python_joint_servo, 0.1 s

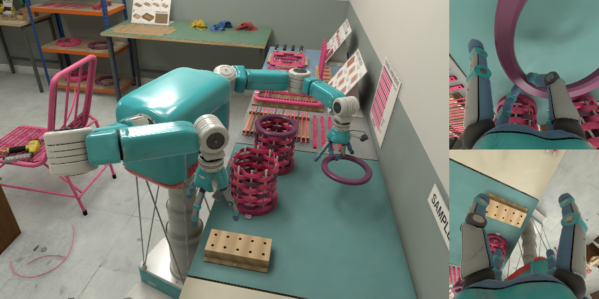R joints 122 95 -102 123 -64 88 54, 348 -349 281, 1 0 -100, -99 10 -1, 126, tips 0 -73 123, 73 0 123, 0 73 123, -73 0 123. L joints 77 52 -64 81 -93 92 0, 543 268 137, 0 0 -100, 73 -68 0, 15, tips 0 14 122, 81 0 120, 0 -14 123, -83 0 119. Torso joints 417. Base. Camera 679 -919 880, -39 74 -54, 88 47 2
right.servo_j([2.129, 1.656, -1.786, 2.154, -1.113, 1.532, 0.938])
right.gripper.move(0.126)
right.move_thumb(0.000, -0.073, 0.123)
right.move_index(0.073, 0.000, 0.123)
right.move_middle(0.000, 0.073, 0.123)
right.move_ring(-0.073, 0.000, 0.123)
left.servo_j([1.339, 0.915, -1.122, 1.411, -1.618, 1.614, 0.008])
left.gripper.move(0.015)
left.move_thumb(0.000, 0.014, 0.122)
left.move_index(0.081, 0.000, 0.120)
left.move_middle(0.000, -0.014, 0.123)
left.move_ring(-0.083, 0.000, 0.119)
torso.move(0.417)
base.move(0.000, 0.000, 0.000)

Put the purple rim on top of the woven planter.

right.servo_j([2.129, 1.656, -1.785, 2.155, -1.113, 1.532, 0.939])
left.servo_j([1.386, 0.957, -1.088, 1.553, -1.561, 1.682, 0.006])
left.gripper.move(0.001)
left.move_thumb(0.000, -0.013, 0.101)
left.move_index(0.086, 0.000, 0.117)
left.move_middle(0.000, 0.023, 0.089)
